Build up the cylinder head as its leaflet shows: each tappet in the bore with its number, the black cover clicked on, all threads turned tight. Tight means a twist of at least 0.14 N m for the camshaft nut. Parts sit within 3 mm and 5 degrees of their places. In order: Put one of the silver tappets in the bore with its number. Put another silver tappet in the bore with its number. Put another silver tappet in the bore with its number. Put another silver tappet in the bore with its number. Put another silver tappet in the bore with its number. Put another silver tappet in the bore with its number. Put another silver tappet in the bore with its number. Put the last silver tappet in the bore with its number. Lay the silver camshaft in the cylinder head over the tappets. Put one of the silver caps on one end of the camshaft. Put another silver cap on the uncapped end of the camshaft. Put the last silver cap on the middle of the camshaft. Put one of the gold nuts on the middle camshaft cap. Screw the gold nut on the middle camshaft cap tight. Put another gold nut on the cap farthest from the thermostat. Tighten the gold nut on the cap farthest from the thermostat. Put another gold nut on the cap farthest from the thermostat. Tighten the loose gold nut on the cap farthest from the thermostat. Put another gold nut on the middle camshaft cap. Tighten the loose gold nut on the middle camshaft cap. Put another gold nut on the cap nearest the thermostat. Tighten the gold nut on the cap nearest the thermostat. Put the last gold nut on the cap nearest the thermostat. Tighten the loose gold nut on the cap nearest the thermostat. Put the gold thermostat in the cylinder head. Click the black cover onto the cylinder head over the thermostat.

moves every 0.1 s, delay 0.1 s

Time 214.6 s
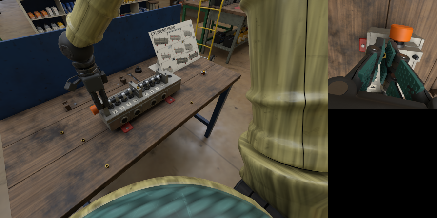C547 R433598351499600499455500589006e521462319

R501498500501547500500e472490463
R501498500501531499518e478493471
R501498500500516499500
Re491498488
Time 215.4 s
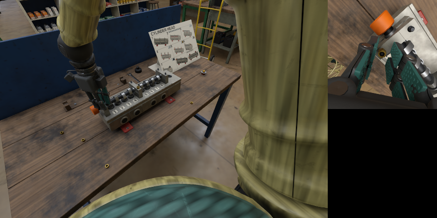C547 R433597351500600500528500596024e507457301

R501501501500447499500
R500500501500443500500e533513543
R499500499500442500500e533517544
R499500499500442500500e531520544
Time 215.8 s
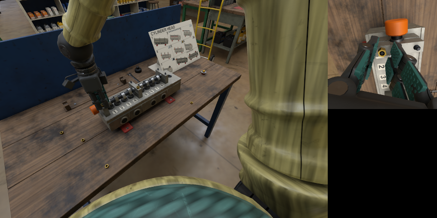C547 R433597351500600500458500591024e519461316

R500501500500442500500e529523543
R500500500500443500500e527525540
R500500499500444499500e525527538
R500500500501443499500
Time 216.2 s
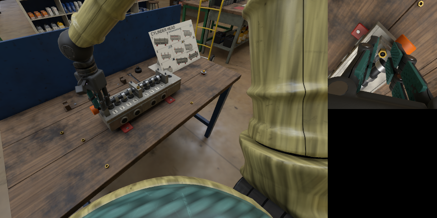C547 R433597351500600500403500525024e531471334

R500501500500442500500e520530535
R500501499500443500500e519532534
R500501500500443500500
R499500500500443499500e513530526
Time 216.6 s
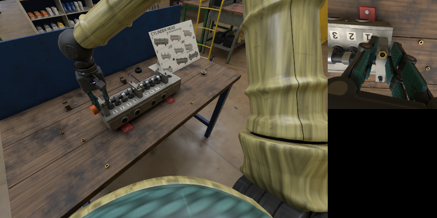C547 R433597351500600500419500442024e541483350

R499500499501443499500e511530525
R500500500501444500500
R500500500500446500500e508526519
R500500499500446499500e508528519
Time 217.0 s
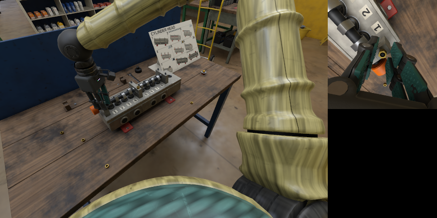C547 R433597351500600500502500400024e547499362

R500501500500446499500
R500501500500447499500e505523514
R499500499501447500500
R499500499501448500500e504522512
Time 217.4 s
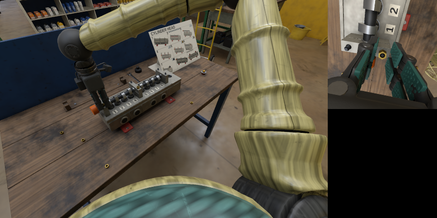C547 R433597351501600500567499426024e548507367

R500500500500448500500
R500501500500447499500e503522511
R500500500500449499500
R500500499500465500500
